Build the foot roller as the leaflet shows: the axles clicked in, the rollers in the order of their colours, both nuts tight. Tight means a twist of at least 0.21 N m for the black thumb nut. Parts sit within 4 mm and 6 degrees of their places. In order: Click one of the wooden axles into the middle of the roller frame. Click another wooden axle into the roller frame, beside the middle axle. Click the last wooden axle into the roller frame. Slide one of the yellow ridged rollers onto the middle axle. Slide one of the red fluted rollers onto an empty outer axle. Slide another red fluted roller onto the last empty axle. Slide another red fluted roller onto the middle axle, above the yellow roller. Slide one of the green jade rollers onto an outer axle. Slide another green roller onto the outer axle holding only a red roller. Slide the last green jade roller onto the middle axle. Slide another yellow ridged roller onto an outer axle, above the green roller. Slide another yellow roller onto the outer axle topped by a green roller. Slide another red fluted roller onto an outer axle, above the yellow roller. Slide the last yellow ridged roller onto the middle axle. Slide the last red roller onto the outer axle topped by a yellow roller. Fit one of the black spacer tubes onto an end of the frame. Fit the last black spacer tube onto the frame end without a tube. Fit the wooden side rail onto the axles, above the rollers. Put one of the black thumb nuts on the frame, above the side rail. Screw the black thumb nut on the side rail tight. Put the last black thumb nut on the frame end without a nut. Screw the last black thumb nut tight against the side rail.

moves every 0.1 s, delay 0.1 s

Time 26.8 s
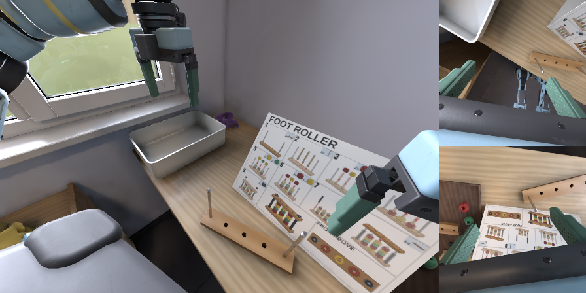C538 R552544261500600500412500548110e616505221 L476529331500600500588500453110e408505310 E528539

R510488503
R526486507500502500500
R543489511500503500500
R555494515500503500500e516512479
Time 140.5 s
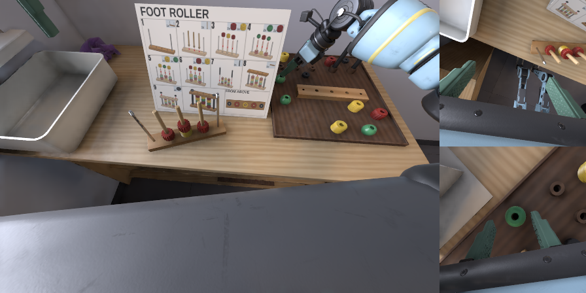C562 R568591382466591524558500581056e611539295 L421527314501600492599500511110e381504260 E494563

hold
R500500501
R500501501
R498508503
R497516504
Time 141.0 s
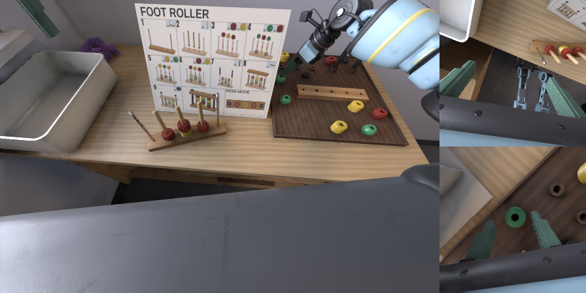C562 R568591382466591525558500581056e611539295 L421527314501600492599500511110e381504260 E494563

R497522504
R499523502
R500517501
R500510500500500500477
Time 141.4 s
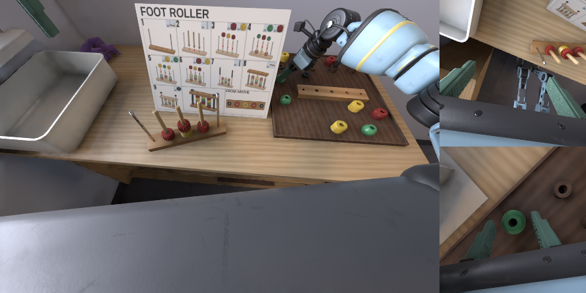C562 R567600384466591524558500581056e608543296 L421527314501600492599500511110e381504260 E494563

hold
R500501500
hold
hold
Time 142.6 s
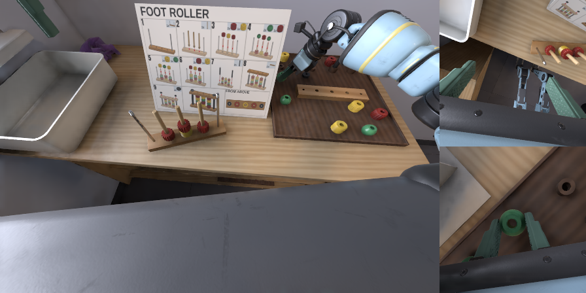C562 R567597380466591525559500581037e613542294 L421527314501600492599500511110e381504260 E494563

R493479446499505501500
R490482442499506500500e533487469
R486483440499506500500e527487472
R482484440499507501500e521490476
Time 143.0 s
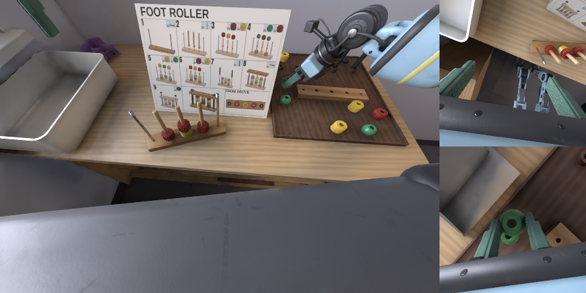C562 R564588359468590529566499576037e628537281 L421527314501600492599500511110e381504260 E494563

R479486440498507500500
R475486442498508500500
R470486445499508500500
R464486449499509500500
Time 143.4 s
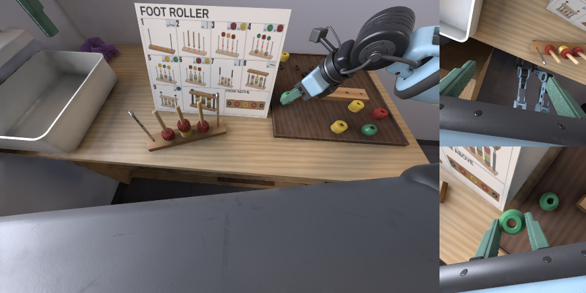C562 R555581334471590531574500568037e635533273 L421527314501600492599500511110e381504260 E494563

R459486454499509500500
R454486461499509500500e469487535
R450486467499509500500e455484543
R446487475500509499500e443483547
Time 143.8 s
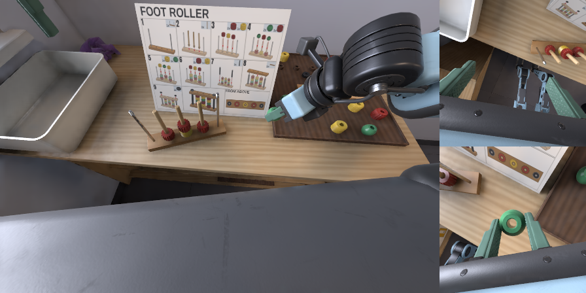C562 R538575314475590535582500557037e627530283 L421527314501600492599500511110e381504260 E494563

R443487481500509500500e431484544
R441487489500509500500e427484537 Le500502500
R440487495500509500500e426485528
R438487500500508500500e428486519
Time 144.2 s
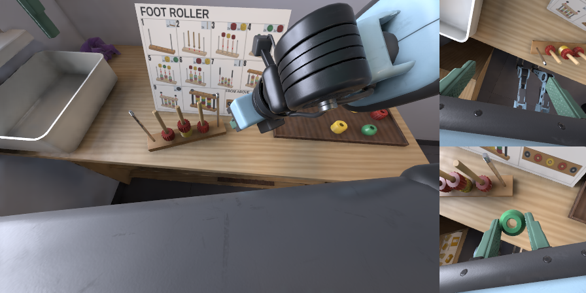C562 R513569305481591538589500545037e599523301 L421527314501600491599500511110e381504260 E494563

R438489504500507501500e430488510
R438490509500507501500
R439490513500507501500
R442491515500506501500
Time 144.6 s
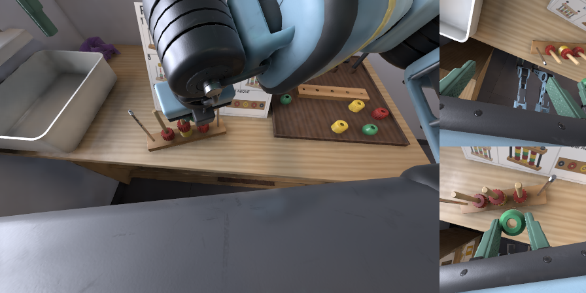C562 R486563306486591539594500534037e568517306 L421527314501600491599500511110e381504260 E494563

R448493515501505501500
R461496513501503500500
R475498509501502500500
R488500506500501501500
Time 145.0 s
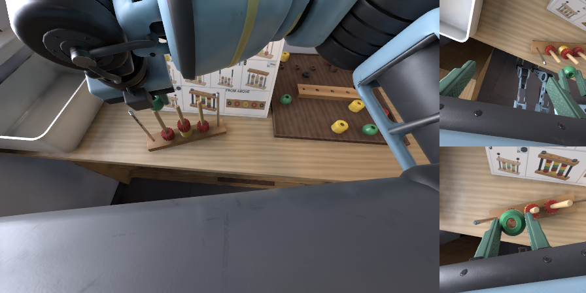C562 R464560312489591541596500527037e546515303 L421527314501600492599500511110e382504260 E494563

hold
hold
hold
R501506499
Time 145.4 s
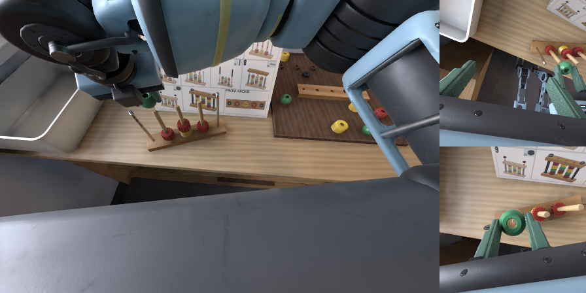C562 R461560313489591541597500526037e544516302 L421527314501600492599500511110e381504260 E494563

R501513499
R501516500
R500515500
R500517499
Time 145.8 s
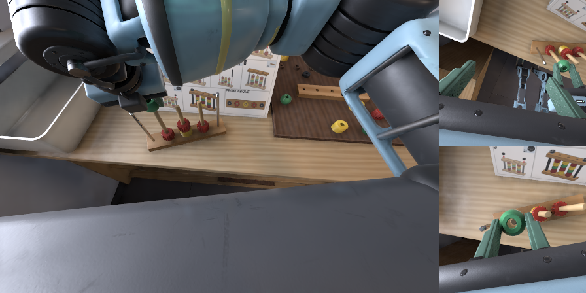C562 R461565313489591541597500526037e544518303 L421527314501600492599500511110e381504260 E494563

R500521499
R500529500
R500537500
R500540500e498519501
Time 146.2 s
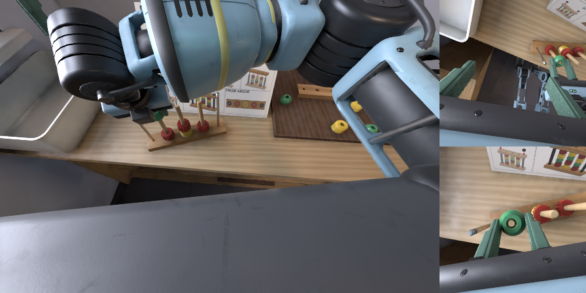C562 R461574313489591541597500526037e544523303 L421527314501600492599500511110e381504260 E494563

R500538500e497516500
R500526500
R500514500
hold
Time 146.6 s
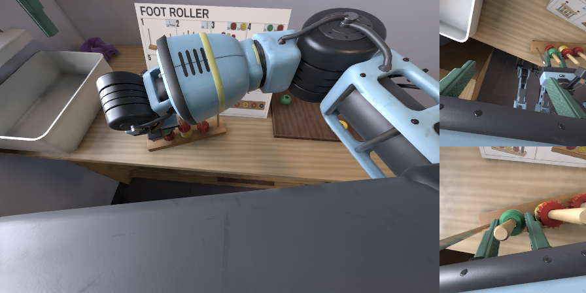C562 R461590313489591541597500526037e543531304 L421527314501600492599500511110e381504260 E494563

hold
R500501499
R500501500500500500510
R500501500500500500509
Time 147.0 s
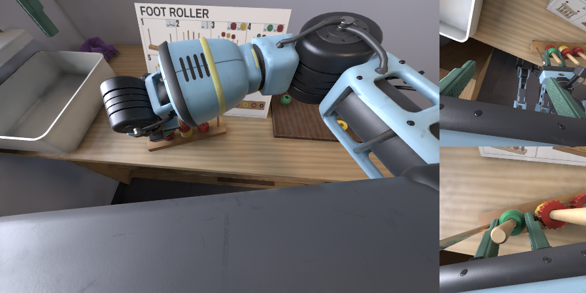C562 R461591313489590541597500526037e543531304 L421527314501600492599500511110e381504260 E494563

hold
hold
R500498500
R500490500
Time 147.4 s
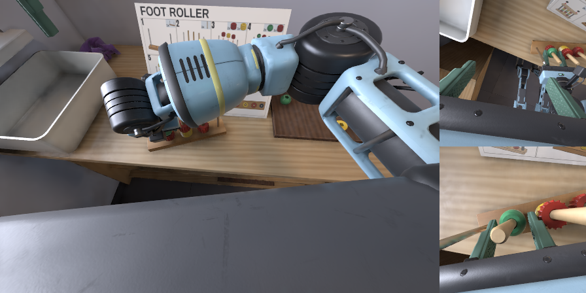C562 R461591313489590541597500526046e543532304 L421527314501600492599500511110e381504260 E494563

R500479500
R500463500
R502451500500499499500
R509447500500497499500
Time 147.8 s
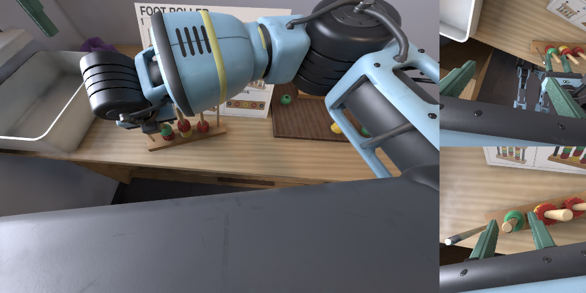C562 R461579313489590541597500526046e544527304 L421527314501600492599500511110e381504260 E494563

R518452501500493500500
R532465502500487500500
R546478502500482500500
R556492502500479500500
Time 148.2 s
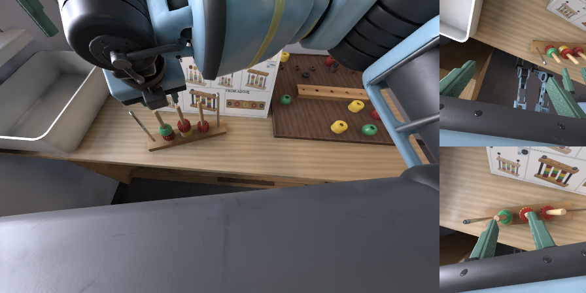C562 R472561314483590539592500540046e554517305 L421527314501600492599500511110e381504260 E494563

R562503502500476500510e579511499
R564510502499475500500e583514490
R564512501499474500500
R564512501500474500500
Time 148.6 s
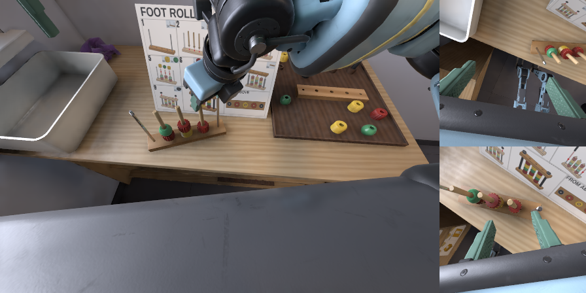C562 R498563315470590531572500570056e587521305 L421528314501600492599500511110e381504260 E494563

R563511501500475500500
R564511501500475499500
R564511501500475499500
R565512501500474500500
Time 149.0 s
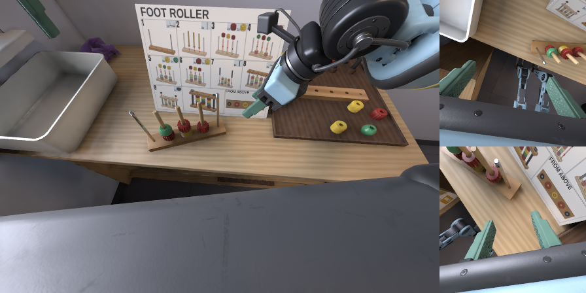C562 R526567315461590518541500591056e618530290 L421528314501600492599500511110e381504260 E494563

R564511502500474500500e542507453
R565511502500474500500e531503458
R565511502500475499500e525503462
R566511502500475499500e518502469
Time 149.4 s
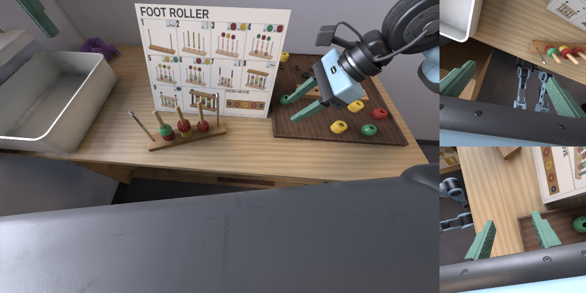C562 R555572316457590502504500600056e637534270 L421527314501600492599500511110e381504260 E494563

R566511502500474499500e513501475
R565511502500474500500
R566512502501474500500
R567513502501474499500
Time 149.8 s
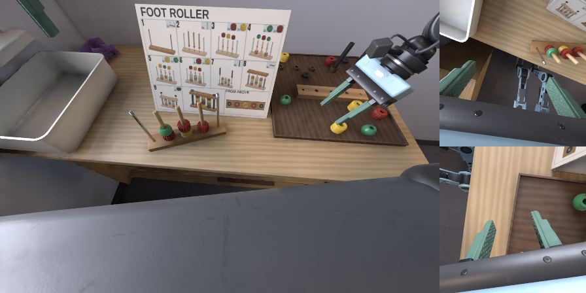C562 R584577317459590486467500594056e644534258 L421528314501600492599500511110e381504260 E494563

R566514503500474498500
R566515503500475499500
R565517503500475499500
R560519503501477498500
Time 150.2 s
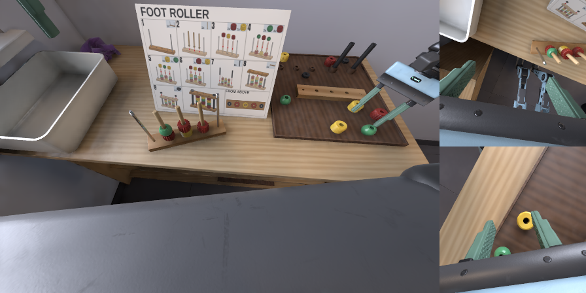C562 R613583317467590472435499576056e645536256 L421528314501600492599500511110e381504260 E494563

R548520503501481498500e496502510
R530518503500488499500e496501509
R513514502500494499500
R504509501
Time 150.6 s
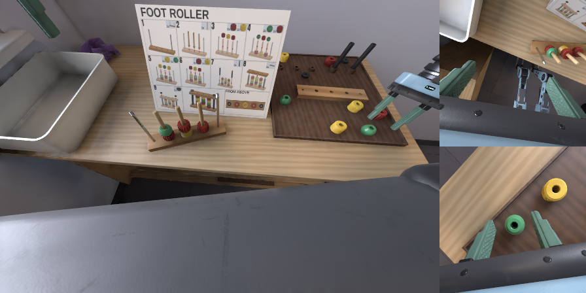C562 R630591318474590465419499559056e644537259 L421528314501600492599500511110e381504260 E494563

hold
hold
hold
hold
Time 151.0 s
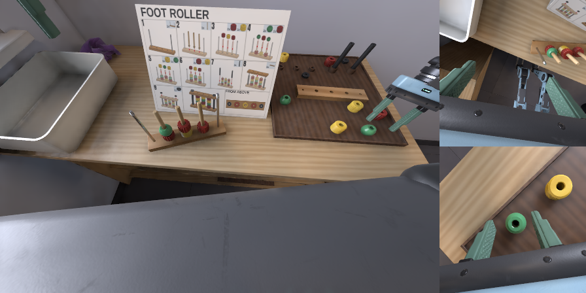C562 R631592318475591465418500558056e643538260 L421528314501600492599500511110e381504260 E494563

R501508502
R502516504
R501522503
R501523501
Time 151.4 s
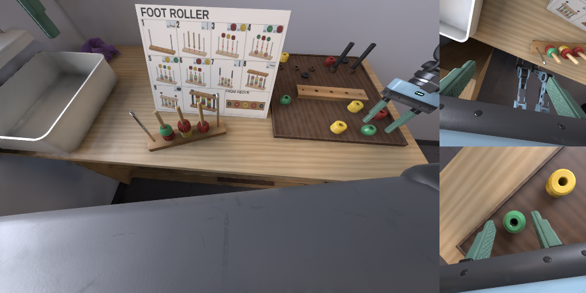C562 R631596319475591465418500558056e643539261 L421528314501600492599500511110e381504260 E494563

R501517501
R500509501500500500476
hold
R500501500
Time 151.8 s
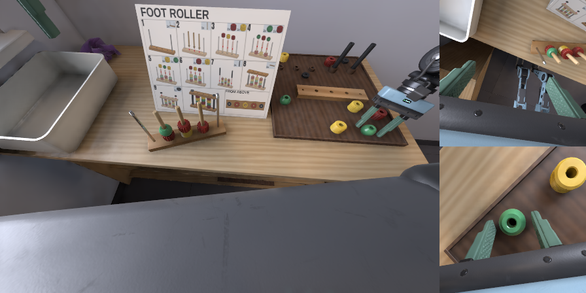C562 R631603319475590465418500558049e642541262 L421528314501600492599500511110e381504260 E494563

hold
hold
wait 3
R500493500
R497484499500501500500
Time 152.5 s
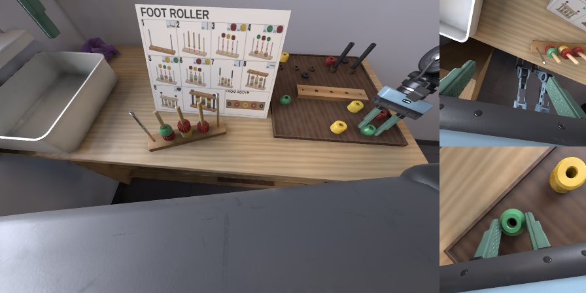C562 R631603319475590465418500558038e642541262 L421528314501600492599500511110e381504260 E494563

R485474500501506500500
R470468500500512500500
R455467499499519500500
R444469500499523500500
